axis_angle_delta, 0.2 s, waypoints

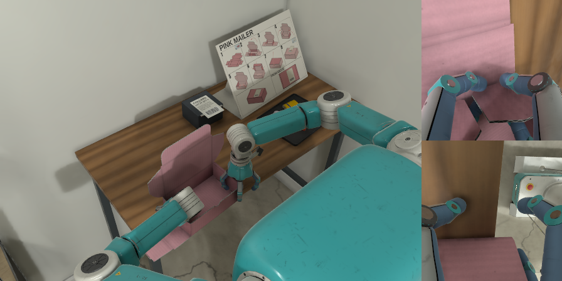R 438 -135 816, -4 0 -100, -73 68 3, 77, tips 0 -45 123, 45 0 123, 0 45 123, -40 0 122. L 491 102 818, 52 -6 -85, 68 64 36, 25, tips 0 21 123, 16 0 121, 0 -17 121, -21 0 122. Base. Camera -144 467 1841, 55 -46 -70, -64 -77 -1

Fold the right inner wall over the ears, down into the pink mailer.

right position: -0.2 -0.4 -1.1; rotation: -0.67 0.70 -0.26 2.2; gripper: 7.5; thumb: 0.0 0.0 0.0; index: 0.0 0.0 0.0; middle: 0.0 -0.2 0.0; ring: -0.2 0.0 0.3
left position: -0.7 0.1 1.8; rotation: 0.48 0.87 0.09 0.6; gripper: 8.7; thumb: 0.0 2.3 0.0; index: 4.3 0.0 -0.2; middle: 0.0 -4.5 -0.2; ring: -2.4 0.0 0.1
base: 0.0 0.0 0.0
